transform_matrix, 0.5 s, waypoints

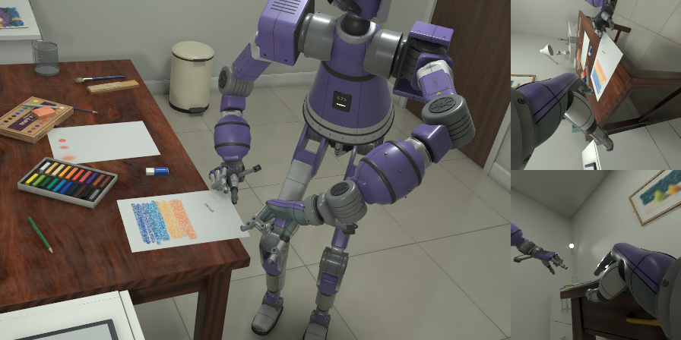R 331 -199 0, 83 53 -16, 42 -42 80, 20, tips 15 22 124, 15 71 125, 6 43 74, -10 40 66. L 617 -21 114, 56 -43 -71, 62 79 0, 72, tips 15 12 123, 16 -106 124, 6 -44 74, -10 -40 66. Camera 1600 241 941, -81 -24 -53, -36 92 13
right matrix: -0.361 0.421 0.832 0.331 0.733 -0.424 0.532 -0.199 0.576 0.802 -0.156 0.000; gripper: 0.020; thumb: 0.015 0.022 0.124; index: 0.015 0.071 0.125; middle: 0.006 0.043 0.074; ring: -0.010 0.040 0.066
left matrix: -0.558 0.615 0.556 0.617 0.437 0.788 -0.433 -0.021 -0.705 0.001 -0.709 0.114; gripper: 0.072; thumb: 0.015 0.012 0.123; index: 0.016 -0.106 0.124; middle: 0.006 -0.044 0.074; ring: -0.010 -0.040 0.066

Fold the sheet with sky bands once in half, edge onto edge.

right matrix: -0.230 0.368 0.901 0.346 0.792 -0.467 0.393 -0.211 0.565 0.804 -0.184 0.009
left matrix: -0.558 0.615 0.556 0.617 0.437 0.788 -0.433 -0.020 -0.705 0.001 -0.709 0.114; index: 0.015 -0.106 0.124; middle: 0.006 -0.043 0.075
